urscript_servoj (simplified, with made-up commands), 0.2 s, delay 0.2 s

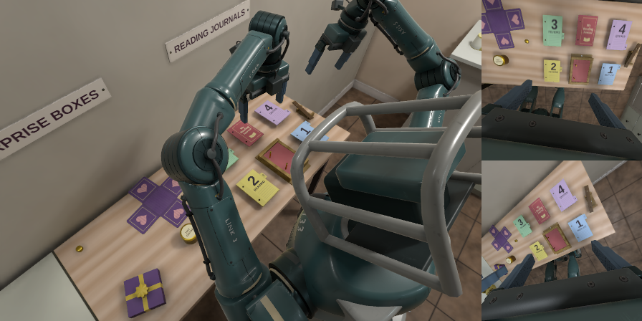R joints 121 62 -79 93 -67 112 -131, 420 -317 342, 16 20 -97, -14 -96 -23, 110. L joints 135 -4 -103 64 -43 97 -115, 410 -73 330, 0 0 -100, 0 -100 0, 110. Torso joints 298. Base. Camera 33 274 822, 46 -34 -82, -60 -80 -1
right: servoj([2.1062, 1.0794, -1.3814, 1.6170, -1.1673, 1.9479, -2.2798])
right: rq_move(0)
left: servoj([2.3510, -0.0662, -1.8052, 1.1092, -0.7560, 1.6953, -2.0086])
left: rq_move(0)
set_torso([0.298])
set_base([0.000, 0.000, 0.0000])

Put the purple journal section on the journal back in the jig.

right: servoj([2.1959, 0.9802, -1.5815, 1.6129, -1.1566, 1.9792, -2.3609])
left: servoj([2.3507, -0.0656, -1.8053, 1.1111, -0.7562, 1.6938, -2.0081])
set_base([0.000, 0.000, 0.0001])
